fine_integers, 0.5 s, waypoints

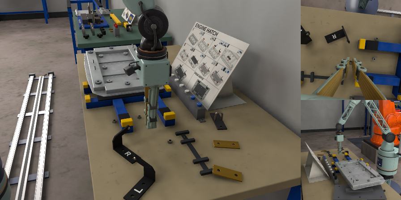R 682 -111 57, -1 2 -100, 4 100 2, 12. Camera 468 -841 558, 24 84 -48, 96 -28 0
68207,-11069,5701,-600,-31345,-371,1184

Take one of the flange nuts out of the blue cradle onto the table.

67681,-12987,2368,-1073,-31370,-66,0
